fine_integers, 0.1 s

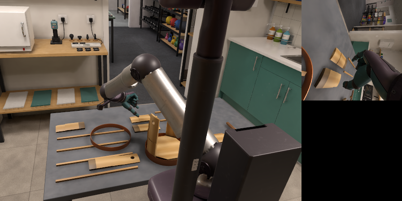R 629 81 88, -20 -68 -71, 97 -26 -3, 50, tips 15 2 124, 15 91 125, 6 43 74, -10 40 66, -21 39 59. Base. Camera -414 386 729, 83 -30 -47, -30 -95 7
62937,8137,8778,20122,15679,-8631,4993,1451,222,12431,1498,9083,12533,638,4347,7416,-969,4003,6578,-2094,3869,5928,0,0,0

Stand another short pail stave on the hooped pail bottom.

66210,4316,7184,18495,17642,-7219,4949,1457,230,12433,1498,9080,12535,639,4348,7426,-976,4077,6492,-2068,3860,5922,5,-17,0
